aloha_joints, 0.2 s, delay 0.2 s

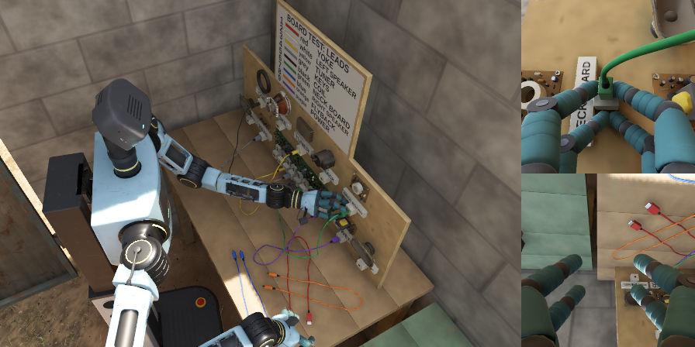R joints 98 112 -110 130 80 -47 -91, 408 -385 206, 54 20 -82, -34 94 0, 50, tips 19 -33 131, 19 33 131, -19 33 131, -19 -33 131. L joints 25 3 -37 77 -52 -7 67, 656 -41 233, 88 -48 6, 6 0 -100, 9, tips 18 10 129, 19 -15 131, -19 -4 131, -19 8 131. Torso joints 767. Base. Camera 218 -777 1318, 15 65 -75, 97 -22 0
[0.436, 0.053, -0.641, 1.348, -0.912, -0.120, 1.172, 0.08, 0.018, 0.010, 0.129, 0.019, -0.015, 0.131, -0.019, -0.004, 0.131, -0.019, 0.008, 0.131, 1.703, 1.949, -1.921, 2.269, 1.391, -0.819, -1.581, 0.45, 0.019, -0.033, 0.131, 0.019, 0.033, 0.131, -0.019, 0.033, 0.131, -0.019, -0.033, 0.131, 0.767, 0.000, 0.000, 0.000]

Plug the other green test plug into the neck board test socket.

[0.409, 0.154, -0.694, 1.470, -0.843, -0.181, 1.174, 0.23, 0.018, 0.019, 0.130, 0.019, -0.021, 0.131, -0.019, -0.017, 0.131, -0.019, 0.017, 0.131, 1.703, 1.950, -1.920, 2.271, 1.390, -0.819, -1.581, 0.45, 0.019, -0.033, 0.132, 0.019, 0.033, 0.131, -0.019, 0.034, 0.131, -0.019, -0.034, 0.131, 0.767, 0.000, 0.000, 0.000]
